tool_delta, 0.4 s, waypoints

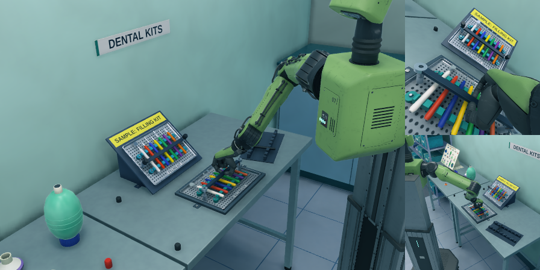R 52 869 1365, -1 100 -2, -81 0 58, 3, tips 18 33 106, 18 59 108, 7 44 66, -10 37 59. Base. Camera 917, -2 45 89, 100 4 0

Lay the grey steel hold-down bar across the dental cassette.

R499500506500500500497t501508496i502492496m500500500r500500500 B500500500
